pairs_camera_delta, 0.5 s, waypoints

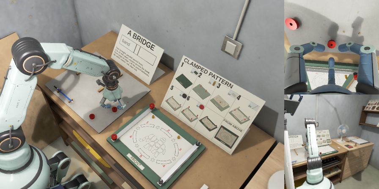R -140 55 1361, -1 63 78, 92 -30 25, 39, tips 0 -27 133, 24 14 133, -24 13 132. Base. Camera 1147, 1 -63 -78

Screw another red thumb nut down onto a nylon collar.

position x=+0 y=+10 z=+14 rotation rx=+0.5 ry=-4.4 rz=-5.4 grip=-1 thumb thumb_x=+0 thumb_y=+0 thumb_z=+0 index index_x=+0 index_y=+1 index_z=+0 middle middle_x=+0 middle_y=+0 middle_z=+0 | base forward=+0 left=+0 turn_left=+0.0
